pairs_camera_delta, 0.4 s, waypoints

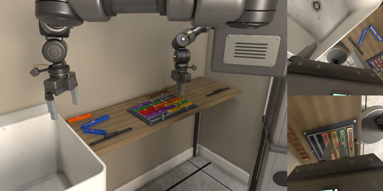R 208 -20 1342, 2 91 40, 60 31 -73, 21. L -274 45 828, 2 91 41, 33 -39 86, 110. Base. Camera 597, -2 -91 -41

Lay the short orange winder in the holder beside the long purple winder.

R: position x=+0 y=+0 z=+0 | base forward=+5 left=+0 turn_left=+1.5
